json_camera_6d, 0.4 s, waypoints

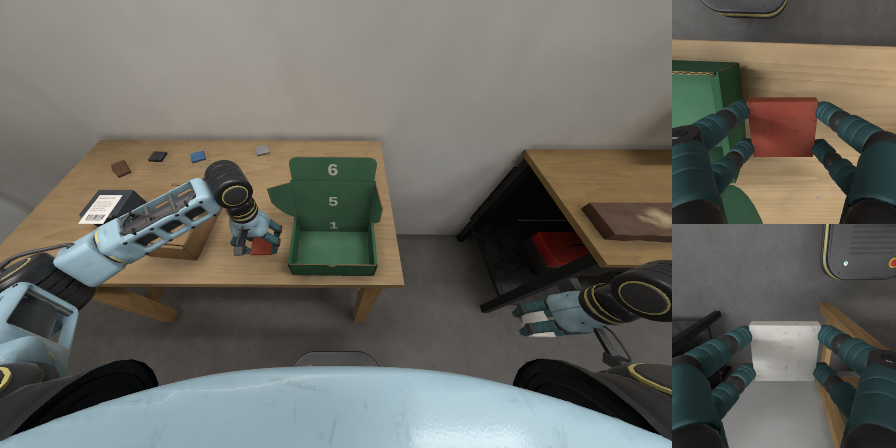R 436 212 483, 0 56 83, -100 0 0, 50, tips 19 -32 130, 19 34 131, -19 33 131, -19 -33 131. L -197 52 591, -1 56 83, -100 1 -1, 50, tips 19 32 130, 19 -34 131, -19 -34 131, -19 32 131. Base. Head 0 56. Camera 1494, 0 -56 -83
{"right": {"position": [0.436, 0.212, 0.483], "rotation": [0.000, 0.827, -0.563, -1.000, 0.001, 0.002], "gripper": 0.050, "thumb": [0.019, -0.032, 0.130], "index": [0.019, 0.034, 0.131], "middle": [-0.019, 0.033, 0.131], "ring": [-0.019, -0.033, 0.131]}, "left": {"position": [-0.197, 0.052, 0.591], "rotation": [0.015, 0.826, -0.563, -1.000, 0.009, -0.013], "gripper": 0.050, "thumb": [0.019, 0.032, 0.130], "index": [0.019, -0.034, 0.131], "middle": [-0.019, -0.034, 0.131], "ring": [-0.019, 0.032, 0.131]}, "base": [0.000, 0.000, 0.000], "head": [-0.001, 0.978]}

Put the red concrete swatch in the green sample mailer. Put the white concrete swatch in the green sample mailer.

{"right": {"position": [0.298, 0.125, 0.542], "rotation": [-0.009, 0.830, -0.557, -1.000, -0.007, 0.006], "gripper": 0.034, "thumb": [0.019, -0.015, 0.126], "index": [0.019, 0.006, 0.123], "middle": [-0.019, 0.006, 0.124], "ring": [-0.019, -0.007, 0.124]}, "left": {"position": [-0.049, 0.030, 0.619], "rotation": [-0.013, 0.832, -0.555, -1.000, -0.011, 0.007], "gripper": 0.034, "thumb": [0.019, 0.016, 0.127], "index": [0.019, -0.008, 0.124], "middle": [-0.019, -0.008, 0.124], "ring": [-0.019, 0.007, 0.124]}, "base": [0.000, 0.000, 0.000], "head": [-0.003, 0.976]}
